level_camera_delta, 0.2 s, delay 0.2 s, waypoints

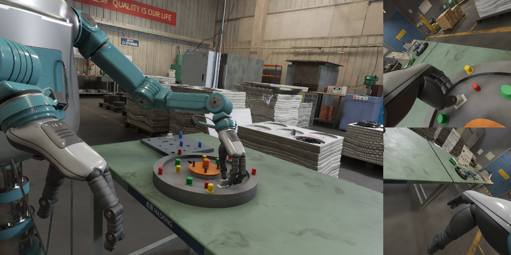R -133 203 289, 0 100 0, 94 0 -34, 96, tips 15 -12 123, 21 106 124, 4 106 125. L 132 281 653, 1 100 0, -47 0 88, 22, tips 16 -28 124, 24 -65 125, 6 -65 125. Base. Camera 342, 2 21 98, 100 -9 0

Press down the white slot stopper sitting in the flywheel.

R502501500500500500500 L499521501501499501499t499500501i500501500m500500500 B500500500
